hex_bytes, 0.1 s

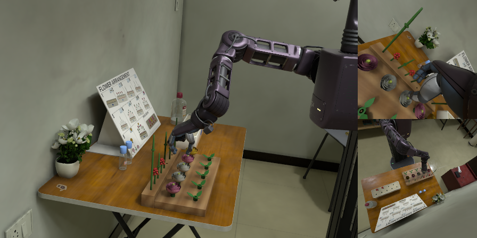R 43 485 1147, 4 98 18, -98 0 21, 29, tips 12 19 104, 20 60 105, 6 60 105, -8 34 56, -18 33 50. Base. Camera 616, 2 31 95, 100 -7 0

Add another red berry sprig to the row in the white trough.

7FC843808800800800A54800800800800800800800800800800800800800800800800800800
